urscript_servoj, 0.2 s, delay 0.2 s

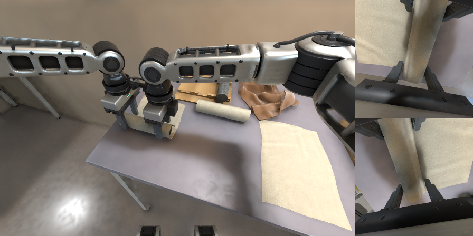R joints 88 6 -96 88 88 -83 11, 407 44 27, 0 0 -100, 95 -32 0, 56. L joints 97 39 -108 101 93 -76 -48, 444 158 26, -1 0 -100, -95 32 1, 55. Torso joints 377. Base. Head 0 49. Camera 118 0 398, 66 0 -75, 0 -100 0
servoj([1.5387, 0.1123, -1.6832, 1.5395, 1.5446, -1.4555, 0.1839]) # right
rq_move(125) # right
servoj([1.6960, 0.6735, -1.8873, 1.7622, 1.6294, -1.3227, -0.8348]) # left
rq_move(126) # left
set_torso([0.377])
set_base([0.000, 0.000, 0.0000])
set_head([-0.0016, 0.8500])

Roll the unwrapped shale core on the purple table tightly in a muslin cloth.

servoj([1.5387, 0.1131, -1.6831, 1.5473, 1.5435, -1.4558, 0.1908]) # right
rq_move(139) # right
servoj([1.6967, 0.6776, -1.8878, 1.7713, 1.6274, -1.3226, -0.8295]) # left
rq_move(138) # left
set_base([0.000, 0.000, -0.0005])
